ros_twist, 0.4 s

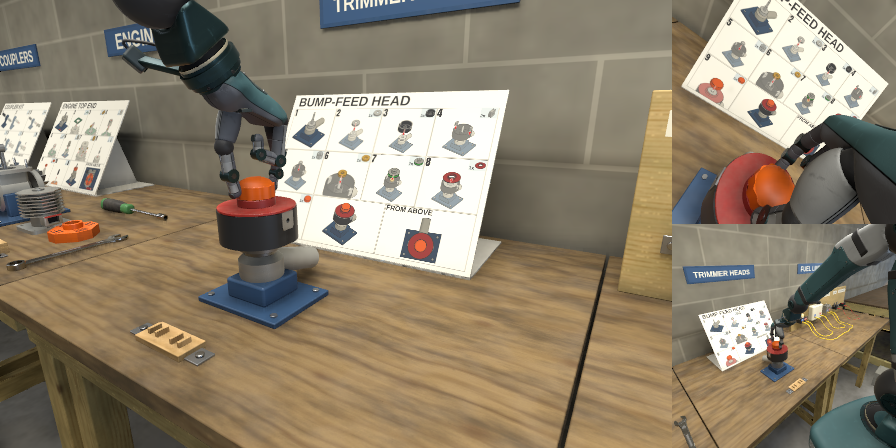R 522 145 159, -1 5 -100, 98 20 0, 27, tips 17 16 124, 20 73 126, 6 45 63. Base. Camera 324 -363 263, 50 82 -29, 85 -53 -2

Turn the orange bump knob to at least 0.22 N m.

twist: {linear: {x: 0.000, y: -0.002, z: 0.000}, angular: {x: 0.28, y: 0.03, z: -0.41}}
gripper: {position: 0.012}
thumb: {thumb_x: 0.002, thumb_y: 0.000, thumb_z: 0.000}
index: {index_x: 0.000, index_y: 0.000, index_z: 0.000}
middle: {middle_x: 0.000, middle_y: 0.000, middle_z: 0.000}
cmd_vel: {linear: {x: 0.000, y: 0.000}, angular: {z: 0.000}}
